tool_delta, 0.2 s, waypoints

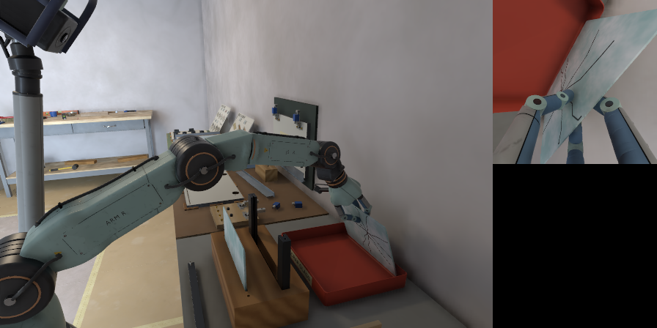R 332 421 785, 54 82 15, 79 -57 22, 1, tips 0 -10 147, 5 5 146, -7 5 145. Base. Camera 1374, -1 30 95, 100 2 0

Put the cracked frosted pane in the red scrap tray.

R499500509499500500499t500515491i485489489m514490490
